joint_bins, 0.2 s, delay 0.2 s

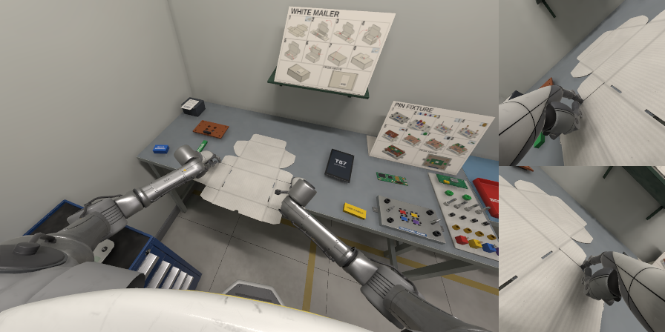R joints 18 19 -48 94 -8 -75 62, 588 -123 809, 0 -5 -100, 99 -11 1, 0, tips 27 86 102, 31 118 131, 5 44 71, -10 41 64. L joints 24 40 -40 84 29 -46 24, 673 316 811, 2 4 -100, -96 28 -1, 0, tips 27 -86 101, 31 -118 131, 6 -43 70, -11 -41 64. Torso joints 853. Base. Head 10 50. Camera 130 14 1547, 63 11 -77, 17 -99 0

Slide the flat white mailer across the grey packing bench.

129 129 130 137 131 120 124 0 128 128 128 128 128 128 128 128 128 128 128 128 129 132 129 137 130 121 130 0 128 128 128 128 128 128 128 128 128 128 128 128 115 128 128 128 128 128
